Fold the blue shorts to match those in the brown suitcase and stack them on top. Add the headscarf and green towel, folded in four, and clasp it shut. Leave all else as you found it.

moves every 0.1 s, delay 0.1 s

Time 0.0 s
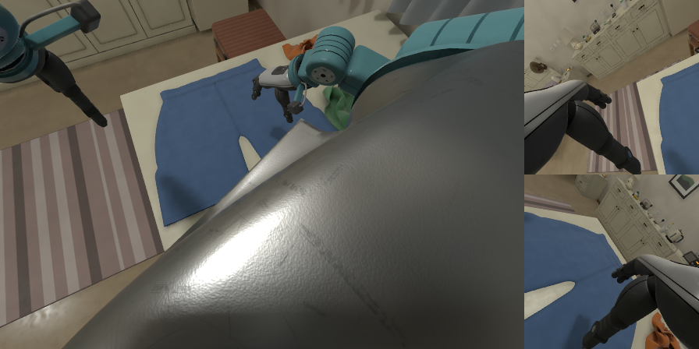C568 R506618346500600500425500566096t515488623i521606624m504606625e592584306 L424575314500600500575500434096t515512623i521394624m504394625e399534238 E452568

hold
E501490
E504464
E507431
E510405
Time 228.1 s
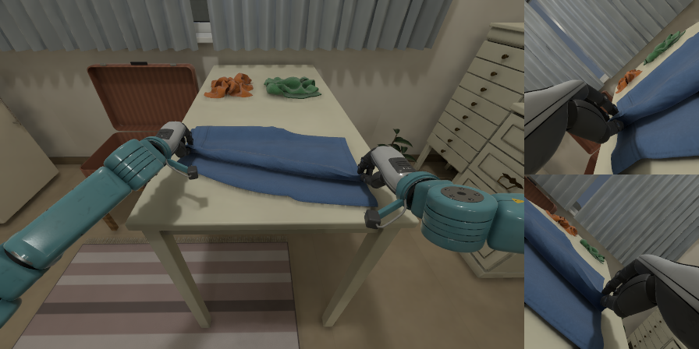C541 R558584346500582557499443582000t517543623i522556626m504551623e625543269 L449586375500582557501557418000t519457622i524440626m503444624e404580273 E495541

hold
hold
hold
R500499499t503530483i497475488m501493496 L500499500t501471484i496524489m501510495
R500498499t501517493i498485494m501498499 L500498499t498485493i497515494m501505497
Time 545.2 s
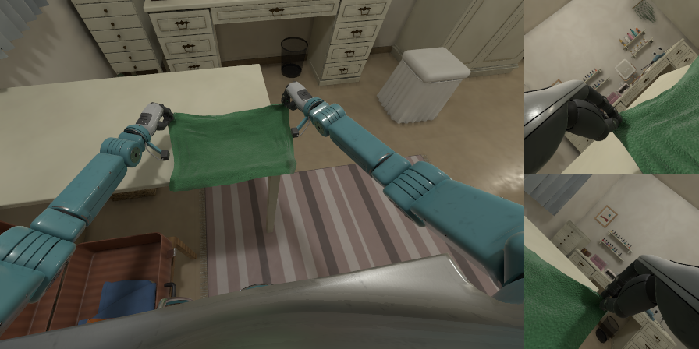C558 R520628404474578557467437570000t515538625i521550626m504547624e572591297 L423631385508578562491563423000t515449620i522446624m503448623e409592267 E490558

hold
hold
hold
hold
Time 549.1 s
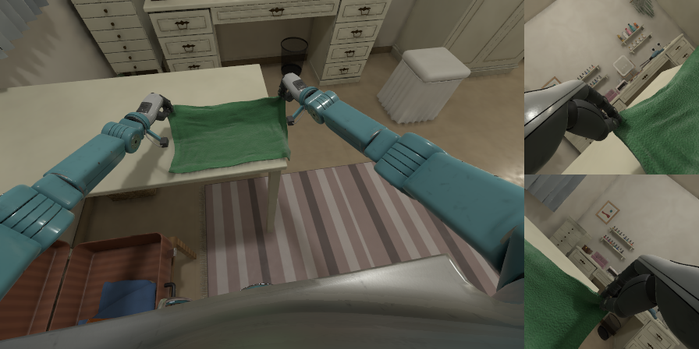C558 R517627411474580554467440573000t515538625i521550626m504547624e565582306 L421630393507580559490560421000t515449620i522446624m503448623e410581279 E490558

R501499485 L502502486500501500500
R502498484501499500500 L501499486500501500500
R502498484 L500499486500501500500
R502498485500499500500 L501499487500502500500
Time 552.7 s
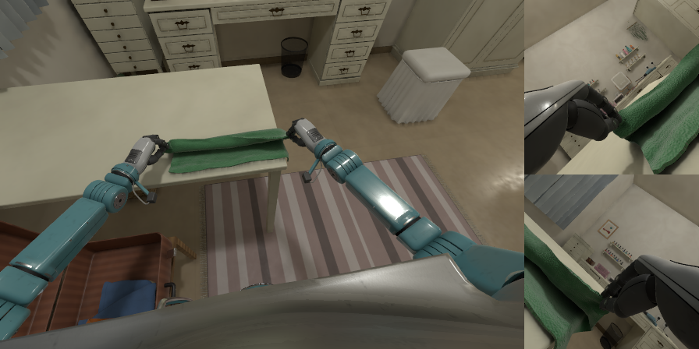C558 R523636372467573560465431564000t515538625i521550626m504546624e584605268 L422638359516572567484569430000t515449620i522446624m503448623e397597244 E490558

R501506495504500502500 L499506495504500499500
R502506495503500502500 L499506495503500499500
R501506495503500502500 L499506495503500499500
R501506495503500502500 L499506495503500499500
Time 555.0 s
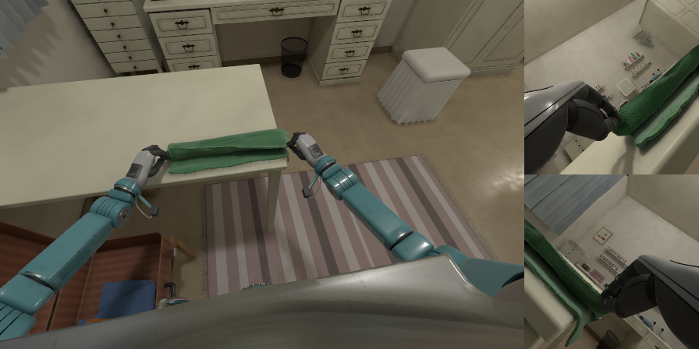C558 R524643369463566566468425558000t515538625i521551626m504546624e580608263 L421644355517566573485575436000t515449620i522446624m503448623e399598242 E490558

R500507498 L500504498
R501507498 L500504498
R501507498 L500504498
R500507499 L499505498
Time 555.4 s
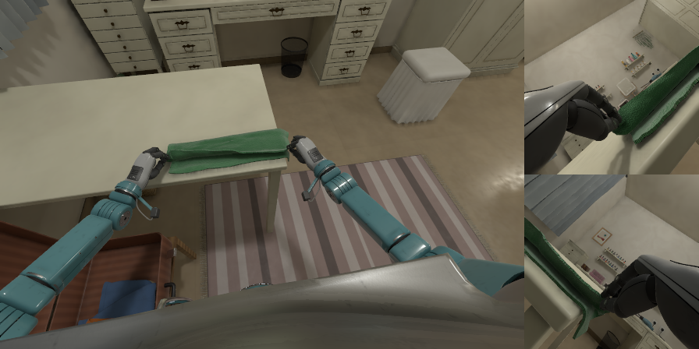C558 R524646368463566566468424557000t515538625i521551626m504546624e579608263 L421645355517566573485575436000t515449620i522446624m503448623e399599242 E490558

R500508499 L499505498
R500507499 L500504499
R501506499 L500504499
R500504499
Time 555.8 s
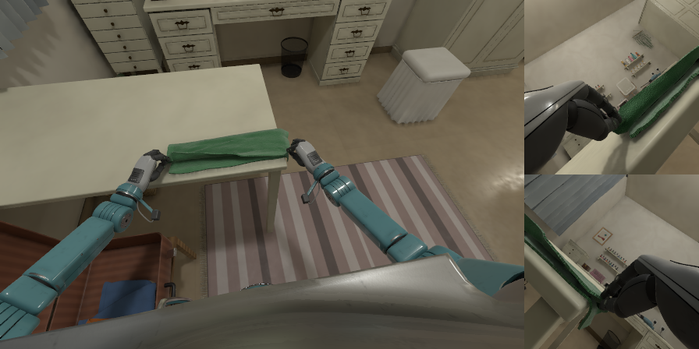C558 R524649367463565566468424557000t515538625i521551626m504546624e578609263 L421647354517566573485575436000t515449620i522446625m503448623e400599242 E490558

R500502500
hold
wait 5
L500498498501500500500
L500496495t504483490i498518491m502506497
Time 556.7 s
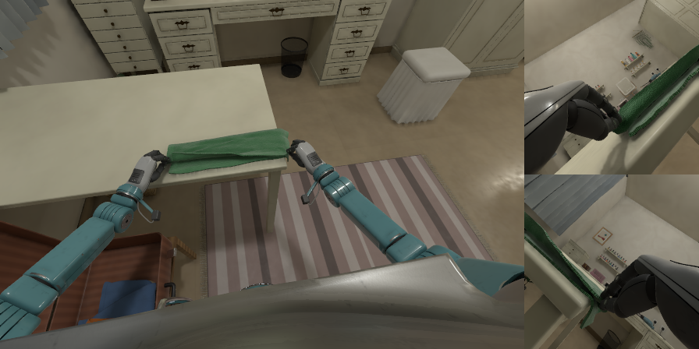C558 R524650367463566566468424557000t515538625i521551626m504546624e578609263 L421647354517566573485575436000t515449620i522446625m503448623e400599242 E490558

L499495494t501503500i499504498m501496501
L498495494t500513504i500498500m501494502
L496496494t499521504i501492500m500487502
L497497493t500513504i500497501m500494502
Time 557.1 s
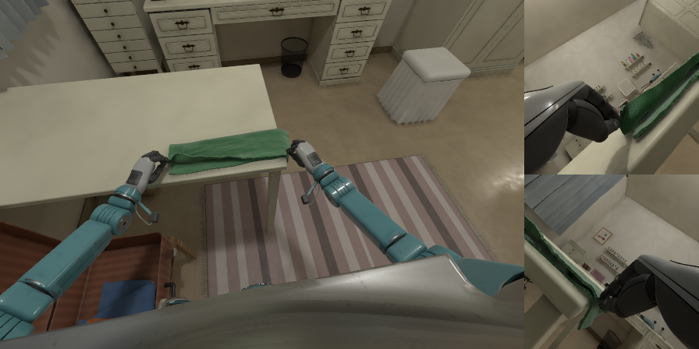C558 R524650367463566566468425557000t515538625i521551626m504546624e578609263 L420645351517565574485576436000t515456622i521444625m504445624e398599238 E490558

L497498493t500512502i500493501m500493501e494497494
L496498494t500504500i500498500m500498500e494496495
L496498494t500508500i500492500m500493500e495497495
L497498494t500501500i500499500m500499500e496498494
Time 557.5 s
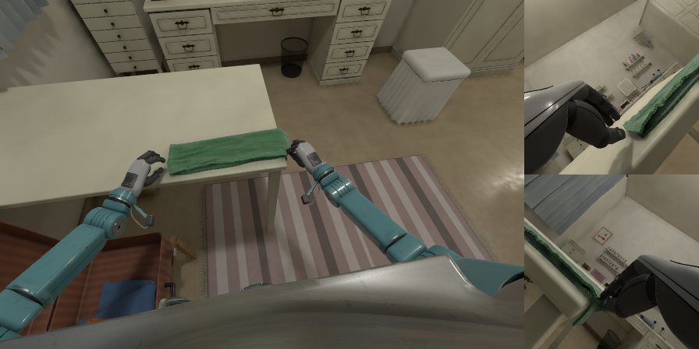C558 R524650367463566566468425557000t515538625i521551626m504546624e578609263 L419644348517565574485576436017t515470624i521437625m504437625e396598236 E490558

L496498494t500505500i500495500m500495500
L495498494t501502500i500498500m500498500
L495498494t500506500i500493500m500494500
L496498493t500502500i500499500m500499500
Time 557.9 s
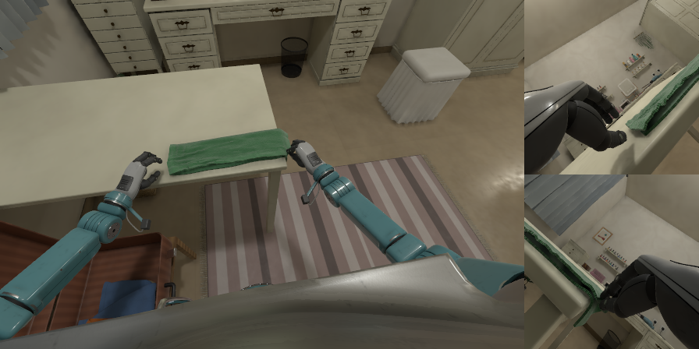C558 R524650367463566566468424557000t515538625i521551626m504546624e578609263 L417643346517565574485576436027t515474624i521432625m504432625e394597233 E490558

L496498494t500504500i500496500m500496500
L496498494t500502500i500499500m500498500
L495498494t500503500i500497500m500497500
L495498494
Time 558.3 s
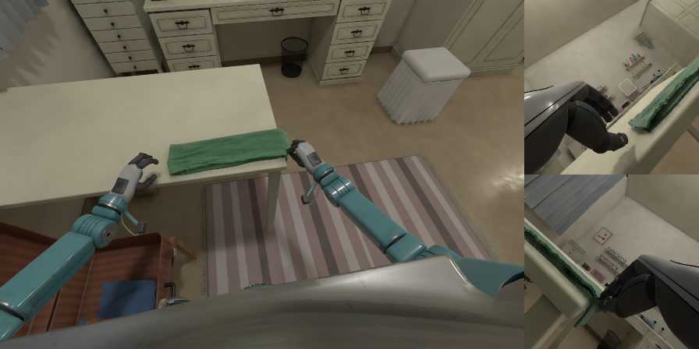C558 R524650367463566566468424557000t515538625i521551626m504546624e578609263 L415643343517565574485576436034t515478624i521429626m504428625e392596231 E490558

L496497494
L497497494
L497496494
L497495495
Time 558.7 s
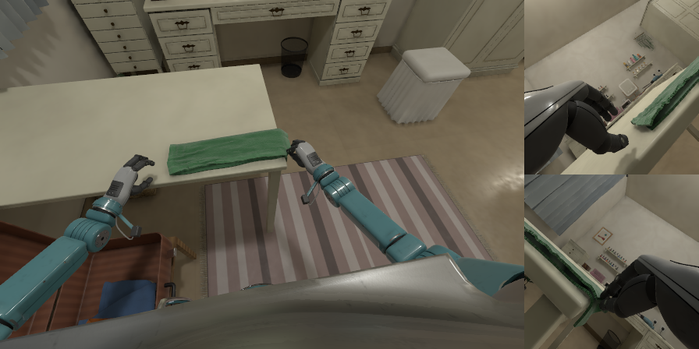C558 R524650367463566566468424557000t515538625i521551626m504546624e578609263 L413641340517565574485576436036t515479624i521427626m504427625e391595228 E490558

L497495495
L498496494
L497495494
L497495495
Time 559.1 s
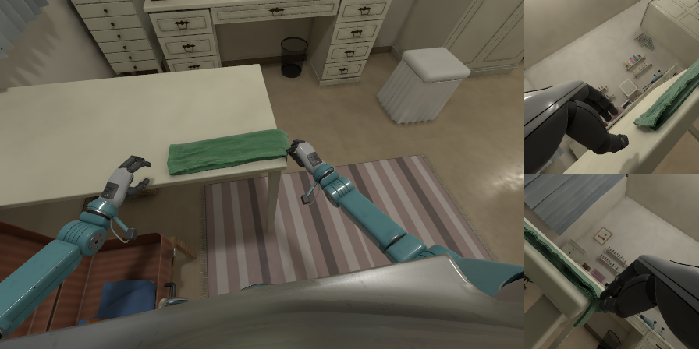C558 R524650367463566566468424557000t515538625i521551626m504546624e578609263 L412639338517565574485576436037t515479624i521427626m504427625e389593225 E490558

L497496495
L497496495
L498496497
hold
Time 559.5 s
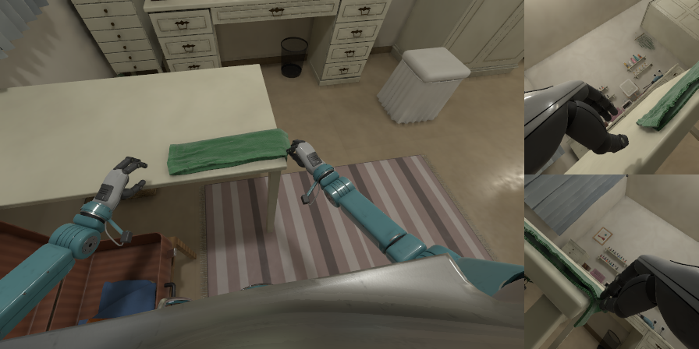C558 R524650367463566566468424557000t515538625i521551626m504546624e578609263 L411637336517565574485576436037t515479624i521427626m504427625e388592223 E490558

hold
hold
R503499498t505535481i497475486m501492495
R506497496t503523490i498485493m501498498
R508497495500501499500t501502498i500504499m500510501
